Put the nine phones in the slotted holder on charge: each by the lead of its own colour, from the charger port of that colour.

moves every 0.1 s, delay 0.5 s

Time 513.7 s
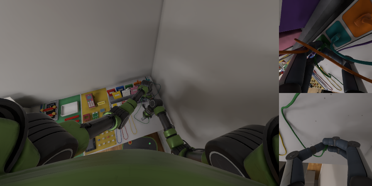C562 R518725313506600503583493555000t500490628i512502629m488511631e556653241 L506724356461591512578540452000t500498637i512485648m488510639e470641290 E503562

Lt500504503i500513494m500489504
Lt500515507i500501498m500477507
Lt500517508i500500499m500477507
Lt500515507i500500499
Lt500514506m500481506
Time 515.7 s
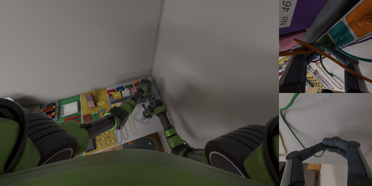C562 R518725312506600503583493555000t500490628i512502629m488511631e556653239 L505722356463592511579538452013t500516645i512486646m488486646e468642287 E503562

L498496498505502484500t500505502
L498496499505501484500t500507503i500494501m500494502
L498496498504501485500i500497501
L498497499503501488500t500501500i500499500
L498498499502501491500
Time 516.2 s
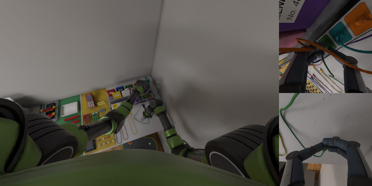C562 R518725312506600503583493555000t500490628i512502629m488511631e556653239 L504721356478596515584526452002t500510643i512490646m488492644e461646281 E503562

hold
hold
L500499499501500499500
Lt500496500i500505500m500504500
Lt500495500
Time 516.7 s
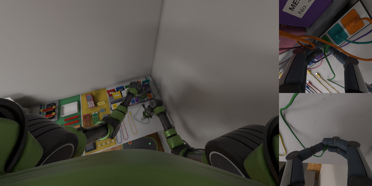C562 R518725312506600503583493555000t500490628i512502629m488511631e556653239 L504720356497598520586513451013t500516646i512485647m488486646e456648276 E503562

Lt500495500i500505500m500504500
Lt500495500i500506500m500505500
Lt500495500i500506500
Lt500500499i500501499m500505500
Lt500501500m500505500
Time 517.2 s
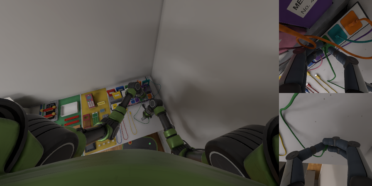C562 R518725312506600503583493555000t500490628i512502629m488511631e556653239 L504720356499598521587512451008t500513645i512488647m488488646e455649275 E503562

Li500500499m500505500
Lm500505500
Lt500493497i500506498m500505498
Lt500479489i500517492m500514492
Lt500476486i500520490m500516490
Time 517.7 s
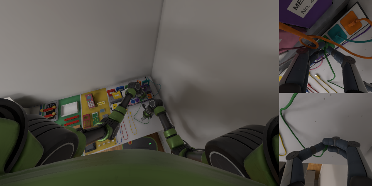C562 R518725312506600503583493555000t500490628i512502629m488511631e556653239 L504720356499598521587512451002t500511646i512490647m488494647e455649275 E503562

Lt500483491i500515493m500510494
Lt500484492i500516493m500509495
Lm500509495
Lt500483491i500517492m500510495
Lt500482490i500518491m500511494
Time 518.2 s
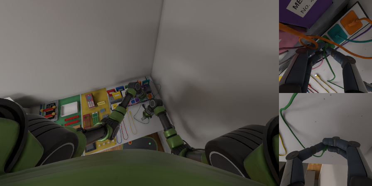C562 R518725312506600503583493555000t500490628i512502629m488511631e556653239 L504720356499598521587512451000t500507644i512491647m488501644e455649275 E503562

Lt500481490
Lt500481489i500519491m500512493
Lt500480489i500520491
Lt500480488i500520490m500513493
L499499499t500479488i500521490
Lt500478487i500521489m500514492
Li500522489
Lt500477486m500514491
Li500523488m500515491
Lt500476485i500524488
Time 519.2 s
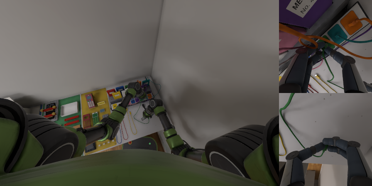C562 R518725312506600503583493555000t500490628i512502629m488511631e556653239 L504720356499598521587512451000t500506643i512491647m488502644e455649274 E503562

Li500524487m500516490
Lt500475484i500525487
Lt500474483i500526486m500517489
L501500498
L501503498t500473482m500518489
L500507498t500473481i500527485m500518488
L499511498t500472481i500528485
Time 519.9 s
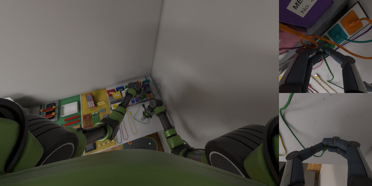C562 R518725312506600503583493555000t500490628i512502629m488511631e556653239 L504720356499598521587512451000t500506643i512491647m488503644e455649274 E503562

L498514498t500470478i500531482m500521486
L497516498t500470478m500521485
L497515498
Lm500520486
hold
hold
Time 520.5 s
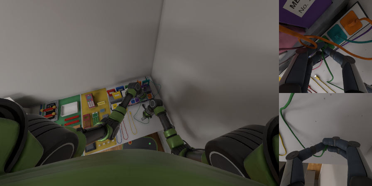C562 R518725312506600503583493555000t500490628i512502629m488511631e556653240 L505721356499598522587512451000t500505642i512491647m488503643e456649275 E503562

L496507498
L497503499
L497500499
L497498499
L497497499
L498497499
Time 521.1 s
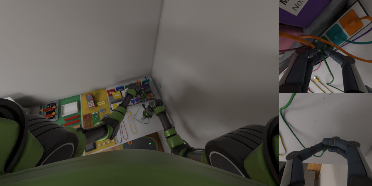C562 R518725313506600503583493555000t500490628i512502629m488511631e556653241 L505722357500597522586512451000t500503641i512490647m488507641e455649276 E503562

hold
hold
L497499500t500472480m500516489
L497500500t500480487i500524487m500508494
Lt500497499i500508496m500491502
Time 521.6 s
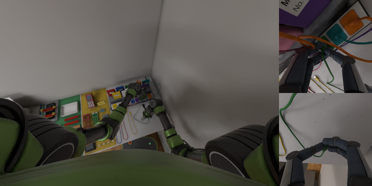C562 R518725312506600503583493555000t500490628i512502629m488511631e556653239 L505722356499598521586511451000t500504641i512490647m488507641e455649275 E503562

L497499500t500511503i500497499m500480505
L497497500t500513504i500495500m500480505
L497495500t500511504i500496500m500484505
L498491499t500512502i500490500m500486502
L499485499t500507501i500493500
L501474497501500501500i500495500
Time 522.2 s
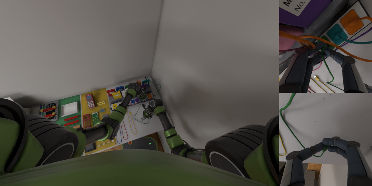C562 R518725312506600503583493555000t500490628i512502629m488511631e556653239 L504722356499598521586511451000t500505642i512489647m488504642e455649275 E503562

L501462494503500501500t500502500i500498500m500495500
L499451486506501502500m500497500
L495445478509503502500
L487445465512507503500
L479449454515511503500
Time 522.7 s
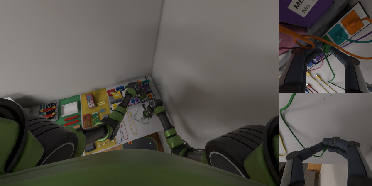C562 R518725312506600503583493555000t500490628i512502629m488511631e556653239 L504719356499598521587512451022t500521646i512480647m488482646e455649274 E503562

L471454444517514503500
L467457439518516503500
L466459437518517503500
L467462437518517504500
L475471438519518504500
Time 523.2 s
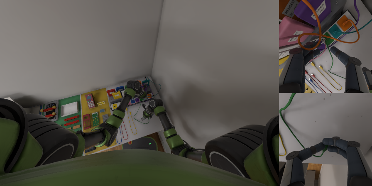C562 R518725312506600503583493555000t500490628i512502629m488511631e556653239 L502700349498595531584519449025t500522646i512479647m488479646e450652261 E503562

R500499500 L485481440520519504500
R498497500498502500500 L499495442522520504500
R496493500495504501500 L508505444523521504500
R491487501490507502500 L514512446523522504500
R488482502485510504500 L516515451523521504500
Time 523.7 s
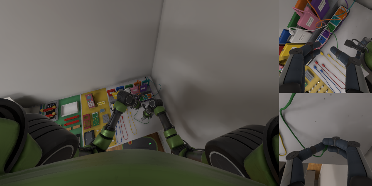C562 R518725312506600503583493555000t500490628i512502629m488511631e556653240 L490684328503585553571535439026t500522646i512479647m488479646e435651232 E503562

R485478503482512505500 L516517463519519503500
R484476503480514505500 L515517478515515502500
R484475503479515505500 L513515493509510500500
R484475502479515505500 L509512502505505500500
R484474502479515505500 L506508504
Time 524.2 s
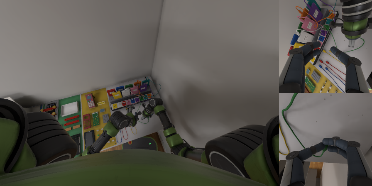C562 R517723313505600497586497552000t500490628i512502629m488511631e555653244 L491683307516567572552557436026t500522646i512479647m488479646e408639219 E503562

R484474501479515505500
R484474501479515505500
R483475502479515505500
R483476502479515505500
R485477502480514505500
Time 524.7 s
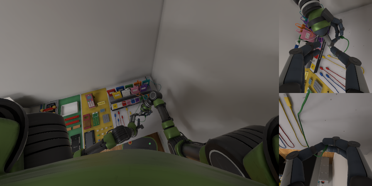C562 R510714313495596471593515533000t500490628i512502629m488511631e553652253 L496689300527555579541568439026t500522646i512479647m488479646e400637224 E503562

R488480501484512505500
R491485500488509504500
hold
R497495499496503501500
hold
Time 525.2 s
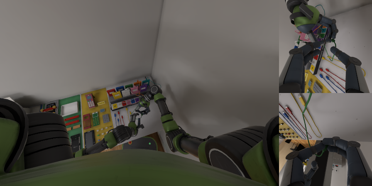C562 R503704313481583448596527508000t500490628i512502629m488511631e551651261 L496690301527555579541568439026t500522646i512479647m488479646e401638224 E503562

hold
hold
hold
hold
hold
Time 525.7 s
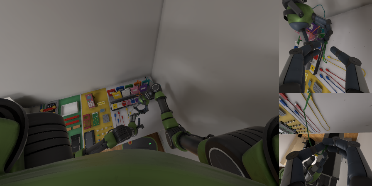C562 R500699314472575440595531495000t500490628i512502629m488511631e551651263 L496690301527555579541568439026t500522646i512479647m488479646e401638224 E503562

L501500498
hold
hold
L501500499
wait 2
L499505502504503500500t500495500i500505500m500505500
L498510505508505500500
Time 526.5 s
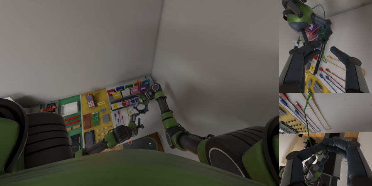C562 R500699314472575439595531494000t500490628i512502629m488511631e551651263 L497690301527555579541568439026t500522646i512479647m488479646e401638224 E503562

L498513509511507500500t500496500
L500513512511508499500t500491497i500507498m500506498
L502510513509506499500t500499500i500501500m500501500
L504509513t500501500
L505507512
L505506511
hold
